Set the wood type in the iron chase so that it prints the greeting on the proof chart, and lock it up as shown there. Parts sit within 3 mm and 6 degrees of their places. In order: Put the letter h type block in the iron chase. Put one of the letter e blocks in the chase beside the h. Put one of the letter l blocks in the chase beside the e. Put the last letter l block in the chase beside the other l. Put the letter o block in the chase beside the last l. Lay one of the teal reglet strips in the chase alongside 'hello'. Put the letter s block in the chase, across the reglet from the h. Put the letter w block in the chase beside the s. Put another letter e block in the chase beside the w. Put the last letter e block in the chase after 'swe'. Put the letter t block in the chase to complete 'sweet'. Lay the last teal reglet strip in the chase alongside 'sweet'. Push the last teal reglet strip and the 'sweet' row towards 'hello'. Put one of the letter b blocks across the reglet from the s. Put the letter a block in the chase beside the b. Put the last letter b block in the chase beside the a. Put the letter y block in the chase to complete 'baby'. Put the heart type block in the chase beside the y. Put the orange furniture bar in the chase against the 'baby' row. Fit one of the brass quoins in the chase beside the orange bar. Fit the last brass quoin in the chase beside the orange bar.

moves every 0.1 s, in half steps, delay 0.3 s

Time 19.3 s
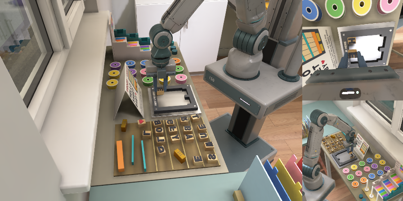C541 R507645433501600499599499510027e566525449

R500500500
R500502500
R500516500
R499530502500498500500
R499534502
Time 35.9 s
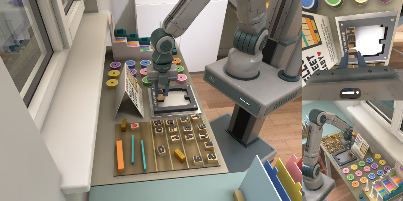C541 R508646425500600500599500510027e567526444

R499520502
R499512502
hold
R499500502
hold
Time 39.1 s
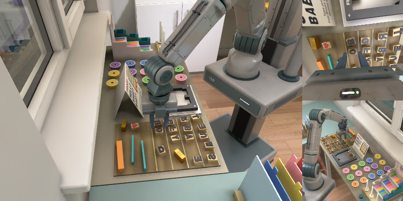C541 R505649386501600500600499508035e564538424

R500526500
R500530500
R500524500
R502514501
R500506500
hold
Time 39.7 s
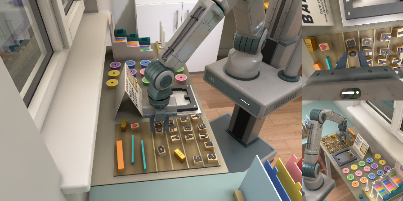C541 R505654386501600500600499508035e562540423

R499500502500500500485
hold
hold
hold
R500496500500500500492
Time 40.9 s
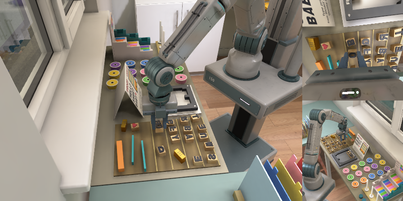C541 R505650387501600500600499508027e563538424

R511494599
R510496595e513472541
R510500582
R506504558502498499500
R502506536
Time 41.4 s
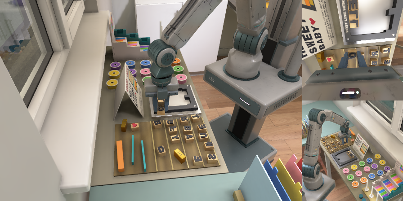C541 R507645405501600500600499509027e566530436

R501504517
hold
hold
hold
R500514500
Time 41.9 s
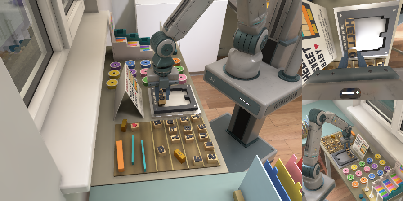C541 R509646419501600501599499510027e567527441

R499524502
R499520502499500502500
R499510502
R501512502
R499520502
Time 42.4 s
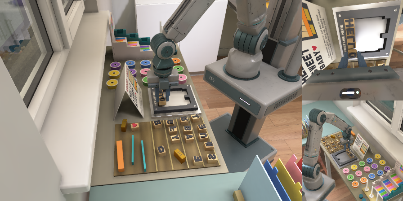C541 R509648419501600501599499510027e566528440

R498520499
R500516500
R500508500
hold
hold
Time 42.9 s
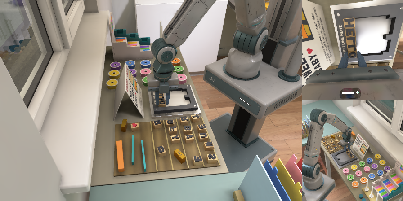C541 R509653420500600500599499510027e564529439

R500500500500500500510
R500500500500500500504
hold
hold
R500496500
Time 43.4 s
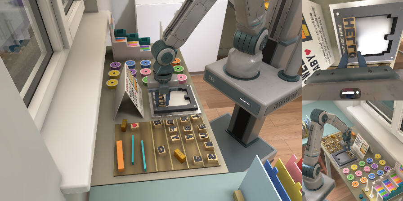C541 R509654420500600500599500510037e564529439

R500488500
R497480495
R492474485
R483474466
R472482444500502500500
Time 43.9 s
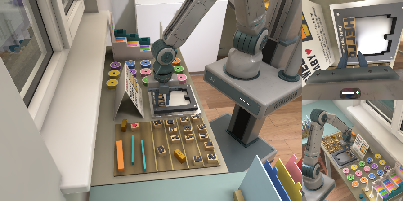C541 R509652419500600500599500510031e565529440

R462490423501502498484
R455496410
R451498403500502500500
R452500399e475552443
R452502399498502501500e473558442
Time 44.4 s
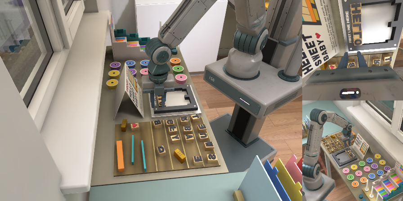C541 R503647408501600501600499509015e563531435

R451504401
R452504407500502500500
R458506415500504500500
R469506433
R479506457
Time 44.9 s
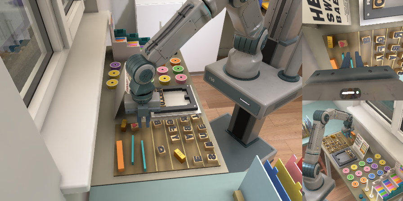C541 R489647380501600500600499508015e554549418

R488504476
hold
hold
hold
hold
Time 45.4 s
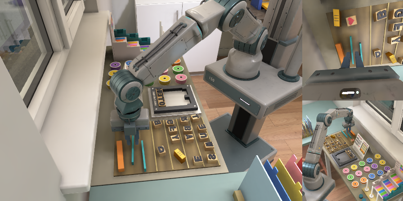C541 R483649367501600501600499506015e549558413

R498520499
R498536499
R498540501
R499530502
R499518502
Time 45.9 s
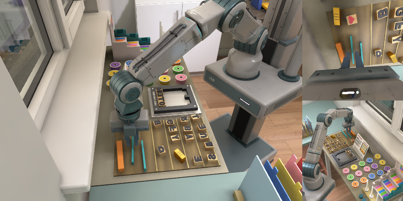C541 R483651367501600500600499506015e548560413

R500508500
hold
R500500500499500502485
R500498500
R500498500500500500500
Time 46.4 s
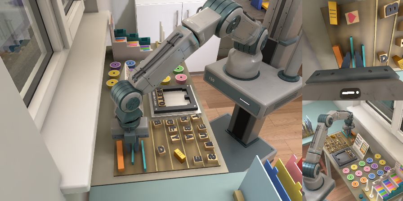C541 R482657367501600500600499506015e548562412

hold
R500498500
R500482500
R501466502
R505460512
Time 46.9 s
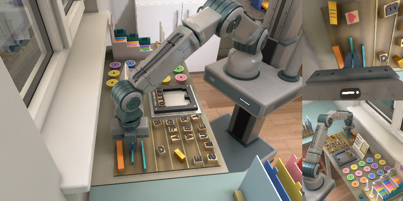C541 R482657367500600500600500506005e548562412

R512464524
R522474546
R535484568e531442530
R544490585500498500500e537434538
R550490595
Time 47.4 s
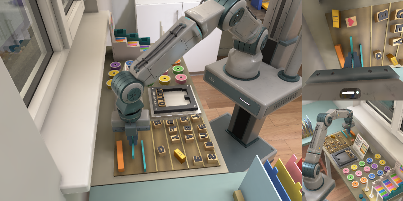C541 R483650369500600500600500506005e550556415

R552494602501498498500
R549496604
R550498602
R552498600502498501500
R554500603
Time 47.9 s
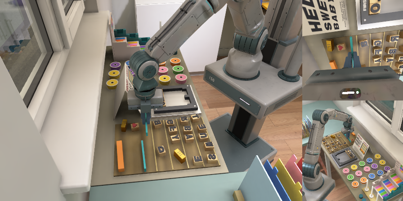C541 R496647394501600499600499508005e560536429

R551500600500498500500
R544502592501498498500
R540504578501498498500
R530504554
R519504535
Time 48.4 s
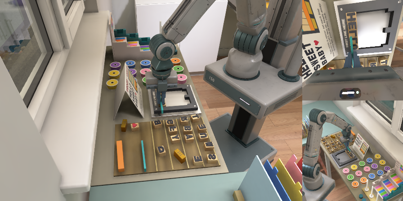C541 R508647418500600500600500509005e567527441

Re506498500
hold
R501500498
hold
R499502502500498500500
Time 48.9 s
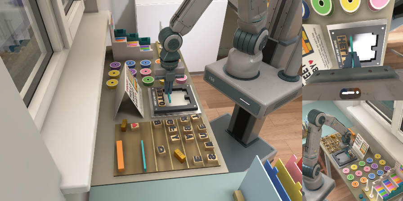C541 R515648431501600500600499510005e570523448

R499510502498498501500
R499518502494500500500
R499518502
R500514500496500499500
R502508501
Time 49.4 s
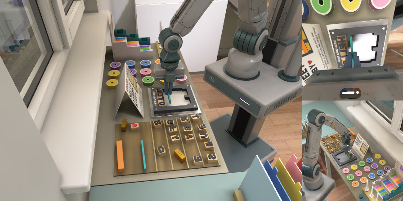C541 R515649431500600499599500511005e570524448

R499506504
R499510504502500501500
R500516500506500502500
R501518498506500502500
R501516498504500501500
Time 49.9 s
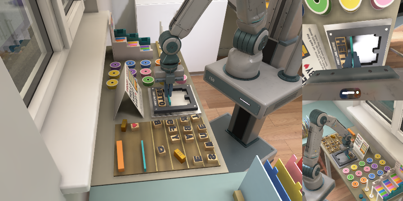C541 R515652432501600496599500511005e567525448

hold
hold
hold
R500500500500500500510
R500500500501500498505
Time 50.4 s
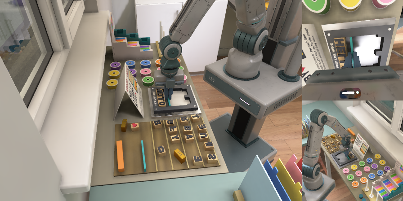C541 R515655431500600500599500511005e566526445

R500498500
R499498502500500500500
R500494500
R500486500
R502480501
R508484500
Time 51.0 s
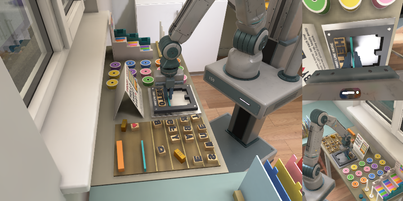C541 R515655431501600500599499511009e566526445

R515492500500500500491
R518500501
R516510502
R508522502
R498526499
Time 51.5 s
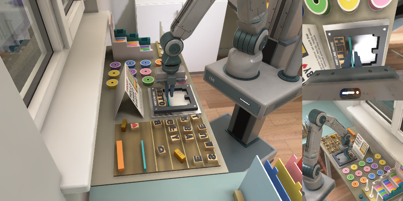C541 R517652431500600500599500511000e569524447

R490518499
R484508499
R482502499
R484500498
R490500499
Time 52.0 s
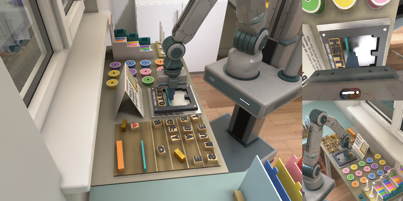C541 R517656432500600500599500511000e566526445

hold
hold
hold
hold
R502496501
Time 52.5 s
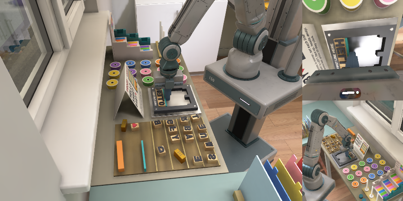C541 R515657431500600500599500511000e564527445

R504494499
R504484499
R502472499
R503466490
R509468477
R518478453500502500500
R527486433500502500535
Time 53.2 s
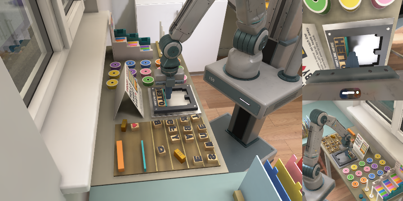C541 R515652431500600500599500511000e568525447

R537494413500502500500e526504466
R540496403500504500500e527506458
R544498398
R542498398500504500500
R544498398
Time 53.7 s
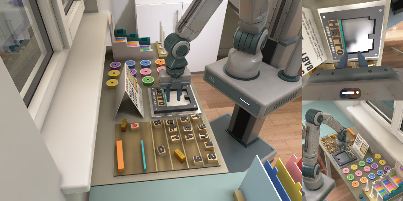C541 R522648415500600500600500509035e575524441

R544500398499504498500
R541500399
R541502399500504500500
R544502398
R543504400500502500500e523528448
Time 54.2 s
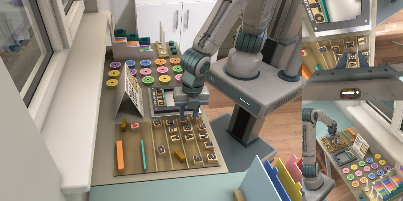C541 R532647391500600500600500506035e579527432

R538504411498502499500e522528452
R533504422498504499500
R524504445
R514504466
R506502485
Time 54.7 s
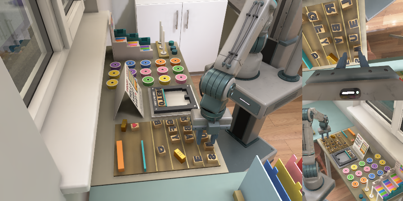C541 R543648366501600501600499503035e584534419

hold
hold
hold
hold
R498514501
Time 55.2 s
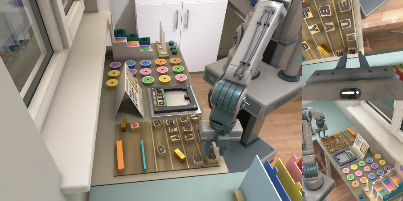C541 R547649357501600500600499502035e586537414

R497528503
R499530504
R499522502
R500514500
hold
hold
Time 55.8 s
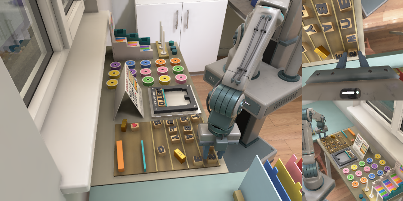C541 R546654357501600500600499502035e585539413

R502500501500500500485
R500500500
hold
hold
R500496500500500500492
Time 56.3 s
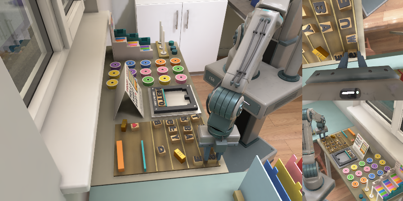C541 R546655357501600500600499502027e584540412

R500482500
R499466502
R497460512
R493464525
R484474548
R476484568500498500500
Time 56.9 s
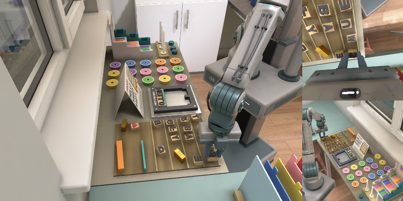C541 R546650358501600500600499502027e585537415

R471492585
R468494597500496500500
R466494603e492472550
R465496602
R467498601502498501500
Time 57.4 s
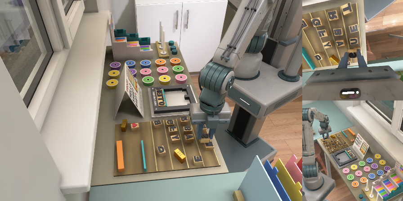C541 R541646374501600500600499503027e584531423

R466498603502496501500
R466498603500496500500
R466498603
R467500601502498501500
R467500601502496501500
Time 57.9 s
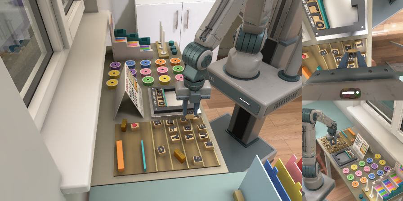C541 R532645400500600500600500506027e581524437

R466502603
R465502600500498500500
R470502591500498500500
R476502578502496501500e489500518
R482504557e491502508
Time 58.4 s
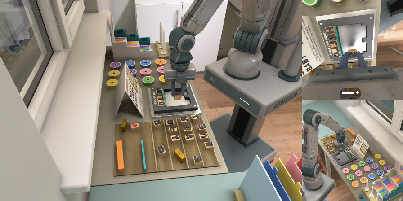C541 R523645427501600500600500509027e577521449

R488504534
R493502517
hold
hold
hold
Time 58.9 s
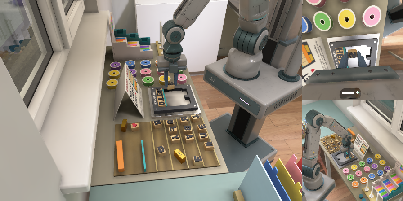C541 R518646443500600500599500511027e574521454

R500516500
R500532500
R500536500
R499530502
R501520502
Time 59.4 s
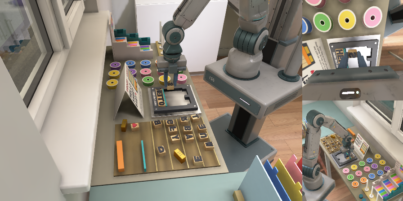C541 R518649442500600500599500511027e572522452

R499512504
hold
hold
hold
R500500500500500500510
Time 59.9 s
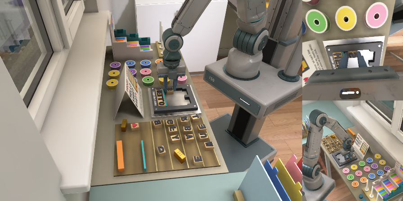C541 R518654443500600500599500511027e568524450

R500500500500500500504
hold
hold
R500494500
R500488500
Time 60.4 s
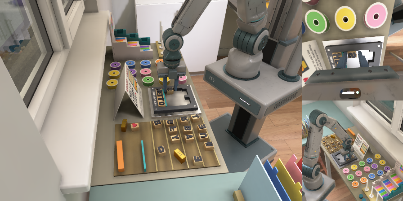C541 R518654443501600500599499511031e568524450

R504482495
R506474485
R514474466
R522482444
R528492423500500500504
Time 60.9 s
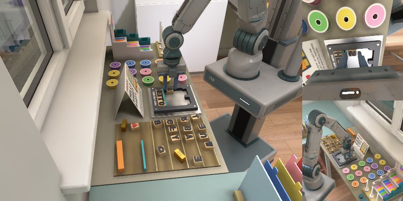C541 R518650442500600500599500510031e571522452

R535496408
R539498401
R539498399e522508460
R539498399e520510458
R539500399e518512457
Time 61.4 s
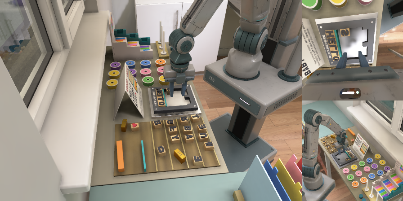C541 R526647422500600500599500510035e577522446

R539502401e515514456
R537502400e515516454
R539502401
R539504399
R538504405
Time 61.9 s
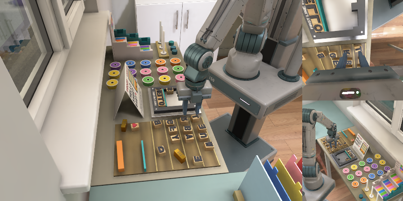C541 R535647398500600501599500510035e581524437

R532504416
R525506434
R517506455
R509504476
hold
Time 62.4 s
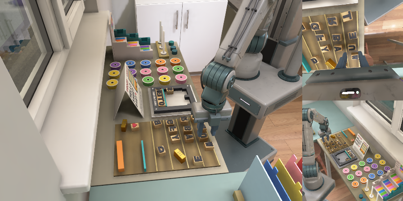C541 R545649373500600501599500510035e585531423

R500500500
hold
hold
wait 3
R499500502
hold
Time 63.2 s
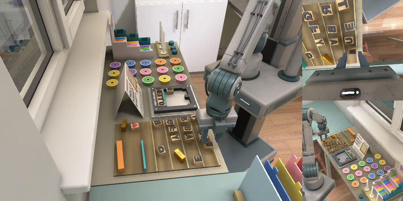C541 R546649370500600500599500510035e585532422

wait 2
R500514500
R500526500
R498530501
R499522502
R500514500
R501506498500500500485
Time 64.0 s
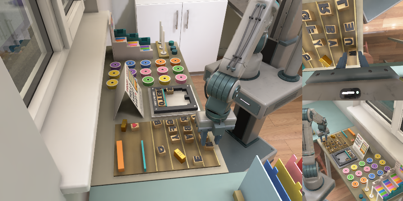C541 R546653370500600501599500510035e585533420

hold
hold
hold
hold
R499498502500500500492
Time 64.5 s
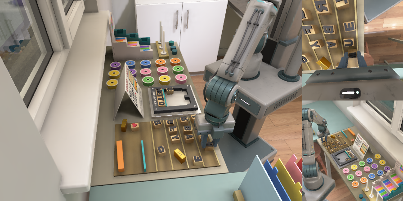C541 R546655370500600501599500510027e584534419

R499494502
R500482500
R500468500
R498462508500508500500e515484519
R493464517500522500500e515484519
R487476532500544500500e513484520
R480486548500562500500e509486519
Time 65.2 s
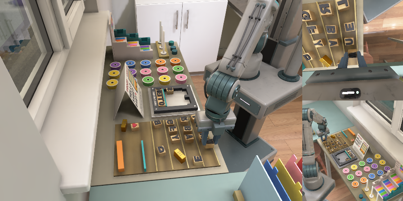C541 R546650370500600500600500510027e585533421

R474492561500580500500e509486521
R472494569500590500500e509486519
R471496571500594500500e507488519
R471496571500596500500e506490516
R469496572500596500500e506492514
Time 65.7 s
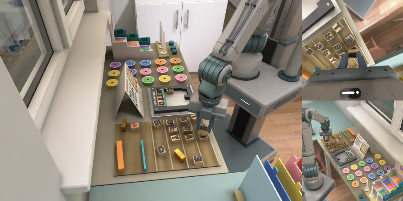C541 R541646381500600500591500458027e588529426

R471496573500596500500e505494510
R471498573500596500500
R471500571500594500500
R469500572500594500500
R469500572500596500500
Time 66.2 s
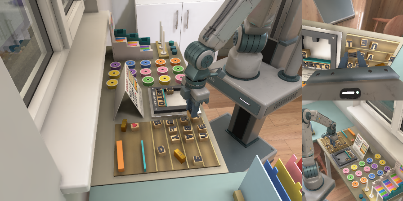C541 R534645400501600500526500404027e589526430

R471500573500596500500e496506491
R471502573500596500500
R471502571502594501500
R471502571502594501500
R474502563500586500500
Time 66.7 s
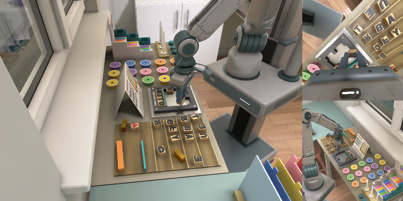C541 R526645419501600500443500418027e588526431

R476502555500574500500
R482502541500552500500
R491502524500532500500e492512485
R497502512500514500500
hold
